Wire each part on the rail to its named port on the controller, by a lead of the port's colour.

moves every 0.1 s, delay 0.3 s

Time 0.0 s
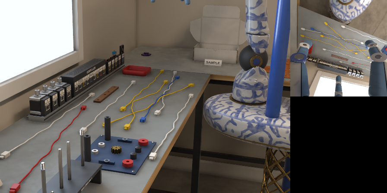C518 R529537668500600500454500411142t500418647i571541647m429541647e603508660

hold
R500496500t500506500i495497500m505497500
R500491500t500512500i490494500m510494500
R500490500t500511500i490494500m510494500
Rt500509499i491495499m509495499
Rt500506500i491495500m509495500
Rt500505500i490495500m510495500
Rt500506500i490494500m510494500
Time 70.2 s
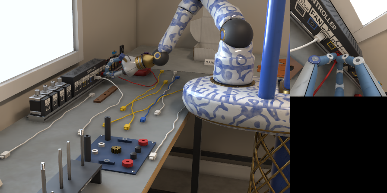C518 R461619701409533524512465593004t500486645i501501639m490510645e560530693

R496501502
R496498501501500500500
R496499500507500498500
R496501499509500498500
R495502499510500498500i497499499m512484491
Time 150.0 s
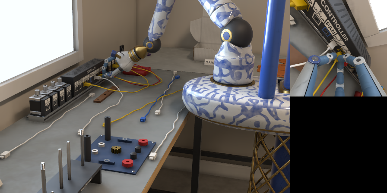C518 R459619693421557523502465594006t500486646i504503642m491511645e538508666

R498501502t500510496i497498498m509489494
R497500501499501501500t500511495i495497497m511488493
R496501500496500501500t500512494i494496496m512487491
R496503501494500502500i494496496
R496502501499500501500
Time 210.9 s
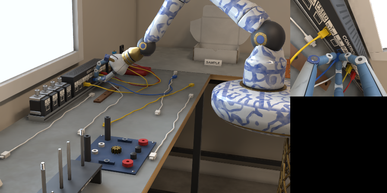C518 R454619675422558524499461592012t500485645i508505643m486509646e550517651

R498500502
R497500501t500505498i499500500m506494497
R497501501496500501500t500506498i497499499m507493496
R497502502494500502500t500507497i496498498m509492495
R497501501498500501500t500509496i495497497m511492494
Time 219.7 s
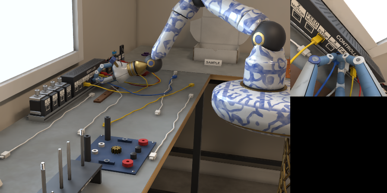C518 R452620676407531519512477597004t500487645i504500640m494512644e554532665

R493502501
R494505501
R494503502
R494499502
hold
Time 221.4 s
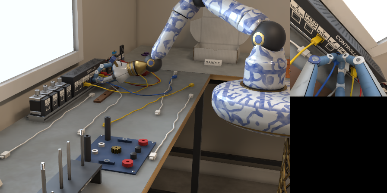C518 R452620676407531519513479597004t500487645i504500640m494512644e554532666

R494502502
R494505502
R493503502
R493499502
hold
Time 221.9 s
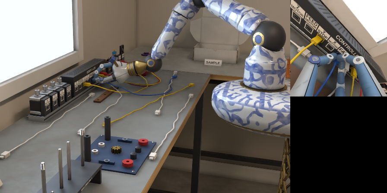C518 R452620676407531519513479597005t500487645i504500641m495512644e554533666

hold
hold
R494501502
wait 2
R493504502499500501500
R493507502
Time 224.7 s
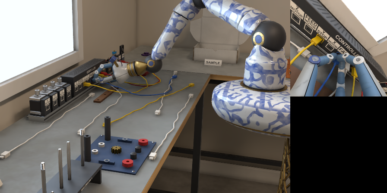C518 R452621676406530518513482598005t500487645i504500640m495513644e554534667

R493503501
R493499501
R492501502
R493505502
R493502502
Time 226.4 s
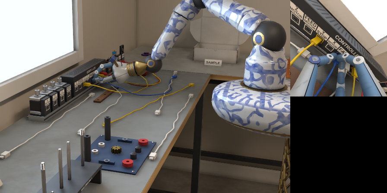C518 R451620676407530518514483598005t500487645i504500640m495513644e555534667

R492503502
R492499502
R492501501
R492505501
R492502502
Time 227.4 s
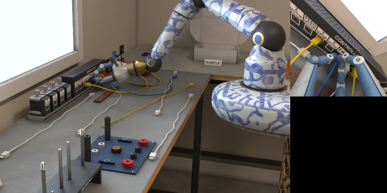C518 R451620676407531518513483598004t500487645i504500641m495513644e555533667

hold
R492504502
R492506502
R492502502
R492498502
R491501502
R492505502
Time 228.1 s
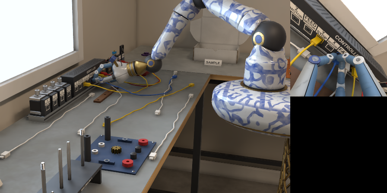C518 R451620676407531518513483598005t500487645i504500640m495513644e555534667

R492503502
R492499502
R491501502
R492505502
R492502502
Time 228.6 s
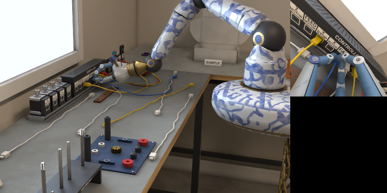C518 R451620676407531518513483598005t500487645i504500640m495513644e555534667

R492498502
hold
R492499502
hold
hold
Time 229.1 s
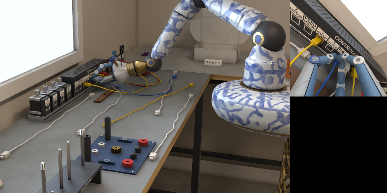C518 R451620676407531518513483598004t500487645i504500640m495512644e555533667

hold
R492504502
R492506502
R491502502
R491498502
R491501502
R491505502
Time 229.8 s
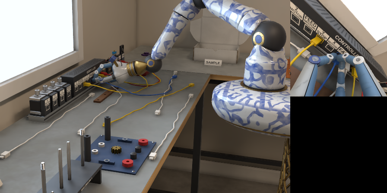C518 R451620676407531518514483598005t500487645i504500640m495513643e555534667

R492503502
R491499502
R491501502
R491505502
R492503502
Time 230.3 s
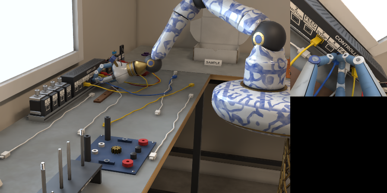C518 R451620676407531518514483598005t500487645i504500640m495513643e555534667

R492498503
hold
hold
R491500502
hold
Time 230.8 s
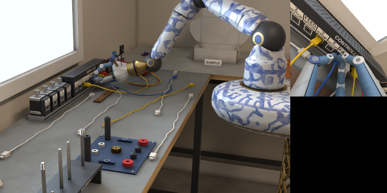C518 R451620676407531518514483598004t500487645i504500640m495512644e555533667

hold
R492504502
R492506502
R491502503
R491498503
R491501503
R491505502
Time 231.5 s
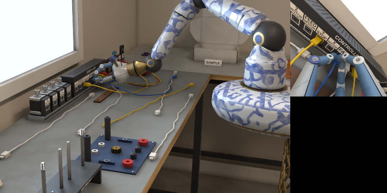C518 R451620676407531518514483598004t500487645i504500640m496513643e555534667

R491502502
R491498502
R491501503
R491505503
R491502503
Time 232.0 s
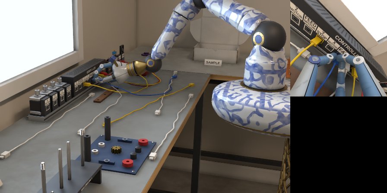C518 R451620676407531518514483598004t500487645i504500640m495512644e555533667

R491498502
hold
hold
R491500503
hold
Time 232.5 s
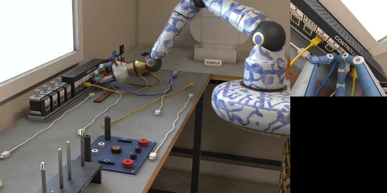C518 R451620676407531519514483598004t500487645i503500640m495512644e555533667

hold
R495499502
R498499501
R501499500
R503499500
R503499499
Rt500509496i498501500m505487495
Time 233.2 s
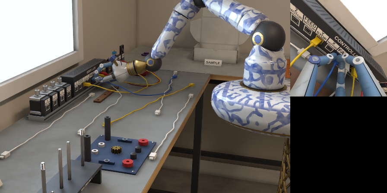C518 R451620676407531518514483598004t500487645i503500640m495513644e555533667

hold
R501500500t500511495i497499499m507486494
Rt500510496i498500499m505486495
hold
hold
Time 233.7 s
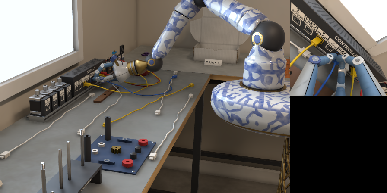C518 R452619676407531518513483598004t500487646i502500640m496513644e556532667

Rt500512494i496499498m508485493
Rt500510495i498499499m506486494
R501500499500499500500t500512494i496498498m508485493
R504500498501498499500t500513494i494497497m510484492
R508499497503496497500t500512495i496498498m508485493
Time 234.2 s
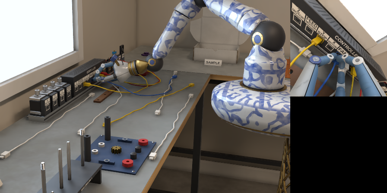C518 R452619676406531518513483598003t500487646i502500640m496513644e556532667

R512498496504494496500t500508496m507488494
R517496490504493495500t500510495i494498497m509487493
R522494483504493495500t500502501i504504505m497494502
R527488474505493495500i504503506m497494502
R530485467505493495500t500504500i503503505m499493501
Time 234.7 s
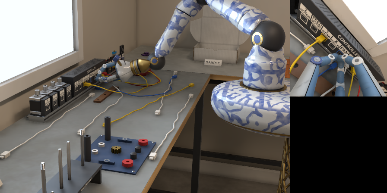C518 R455619675407533514507479597000t500490645i502500641m497510644e558530667

R532487464505493495500t500506500i500501503m504494500
R525492471504494497500t500504498i498499499m504497498
R512497486t500507497i492496496m509495495
Ri494496497m507496496
hold
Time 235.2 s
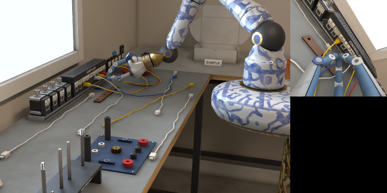C518 R469614661409541506493471595000t500491648i506503647m492505648e563516662

R500500501500501500500t500505498i495497497m506497497
R498501503501503499500t500499499i501500499m500500498
R495502506502506498500t500491499i509505499m493504499
R491504511503510496500t500488499i512507500m490506499
R489506515503513495500
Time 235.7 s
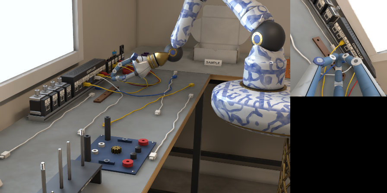C518 R472613657409542504491469595000t500492647i505503647m493504647e564514661

R487507518503515494500t500495500
R487508519504516493500
R486508518503517493500
R486509516502517493500
R487510513502516493500
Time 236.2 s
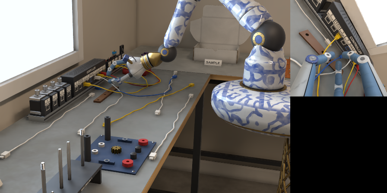C518 R468616664415548522505466594023t500480646i517510647m484509646e557513654

R490510508502513493500
R493508504501510495500
R495504502500506497500
R498502501500503499500
hold
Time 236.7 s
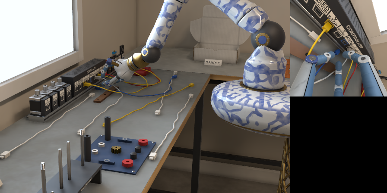C518 R462622673430556545525460588024t500480646i517510647m483510646e545515642

hold
hold
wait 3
R496502503499500499500
R492504506498501497500
R488506510497502496500
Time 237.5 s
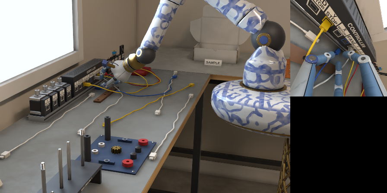C518 R461623673434557549529459587024t500480646i518510647m483510646e542516638

R487508510497502496500
R489510508498501497500
R493510505
R496509503499500499500
R498506502
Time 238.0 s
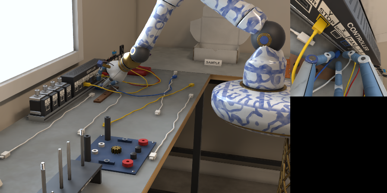C518 R457626677438562548529461587024t500480646i518510647m483510646e540519638

R499504501500500500500
Rm498499501
Rt500499501
hold
Rt500500501i497498499m501497500
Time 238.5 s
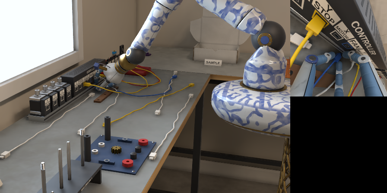C518 R455629678439564548528461588023t500481646i518510647m484511646e538522638

R500504500m501497499
R500505500t500503499i493496497m506495497
Rt500506497i490494495m509493495
R501505501t500506497i490494495m510493495
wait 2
R501501501i499500500
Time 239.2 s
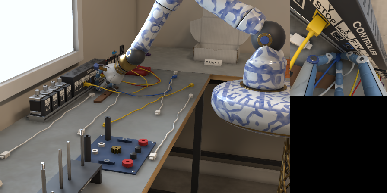C518 R455629678439564548528462588014t500485645i511506644m487510645e538522638

R501498501t500504499
R502494501500499500500
R503490499500497500500t500504499i501501501m505493497
R505488496500493500500t500504499i502501501m503494498
R507488494501489500500
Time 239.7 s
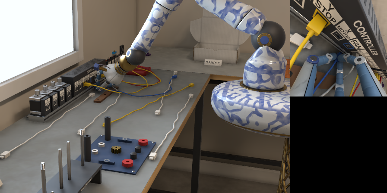C518 R455629678439564547529462588008t500485644i505503642m490511645e538522638

R509487493501486501500t500502499i504502502m501495499
R509486493500486501500t500503499i502501502
R507487495500488501500t500504499i500500501m503494498
R505489496500491501500t500505498i498499499m504494497
R502493498500495501500t500504498i499500499
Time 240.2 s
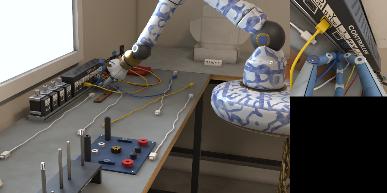C518 R458623675432563537514461591011t500484646i508505643m489510645e547515645

Rt500503499i501501501m502495499
Rt500502499i503502501m501496499
Rt500503499i502501501
Rm502496498
hold
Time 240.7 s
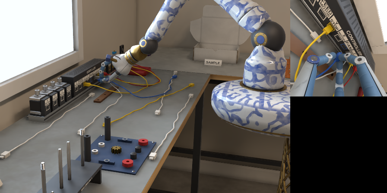C518 R459619674427562530504461592011t500484646i508505644m489510646e551514649

Rm503496498
hold
Rt500504499i499499500m504495498
R500500501500498500500t500505498i498499499m505495497
R499500501499497501500i497498499
